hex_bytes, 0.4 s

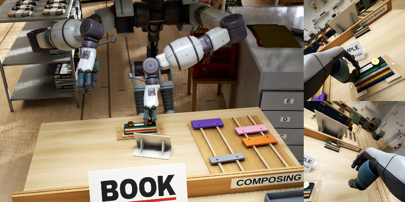R -282 747 1419, 0 100 -1, -28 -1 -96, 42, tips 21 27 154, 34 89 155, 9 89 155. L -24 946 1450, 0 100 0, -12 0 99, 0, tips 4 -44 153, 41 -73 155, 9 -55 87. Base. Camera 1022, -1 50 86, 100 2 0

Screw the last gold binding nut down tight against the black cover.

800800800800800800A548008008008008008008008008007FF800807800800800DE48ED87180172779B800800800800800800800
